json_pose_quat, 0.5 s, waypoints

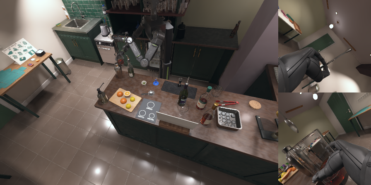R 523 -18 109, 10 98 -18, 100 -9 3, 81, tips 12 -9 103, 17 91 103, 2 90 106, -12 89 103, -23 88 85. L 524 -25 430, 43 -87 24, -90 -44 1, 0, tips 15 -33 90, 16 -46 91, 5 -38 54, -9 -36 48, -19 -35 43. Base. Camera 537 1416 1141, -8 -61 -79, -96 26 -10
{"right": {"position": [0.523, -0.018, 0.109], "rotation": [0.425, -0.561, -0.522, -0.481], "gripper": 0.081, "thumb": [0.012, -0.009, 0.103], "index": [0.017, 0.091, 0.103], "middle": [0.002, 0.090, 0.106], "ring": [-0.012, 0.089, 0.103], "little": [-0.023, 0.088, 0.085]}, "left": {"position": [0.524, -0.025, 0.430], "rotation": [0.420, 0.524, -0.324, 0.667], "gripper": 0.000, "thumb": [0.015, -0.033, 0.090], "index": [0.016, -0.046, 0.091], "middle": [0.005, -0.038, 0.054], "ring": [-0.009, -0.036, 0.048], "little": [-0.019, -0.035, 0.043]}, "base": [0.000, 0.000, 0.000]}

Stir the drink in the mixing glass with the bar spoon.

{"right": {"position": [0.522, -0.017, 0.110], "rotation": [0.424, -0.561, -0.523, -0.481], "gripper": 0.072, "thumb": [0.013, 0.027, 0.103], "index": [0.017, 0.064, 0.107], "middle": [0.004, 0.071, 0.107], "ring": [-0.010, 0.076, 0.105]}, "left": {"position": [0.524, -0.023, 0.430], "gripper": 0.001, "thumb": [0.017, -0.037, 0.089], "index": [0.016, -0.041, 0.089], "middle": [0.005, -0.037, 0.053], "little": [-0.018, -0.035, 0.043]}}
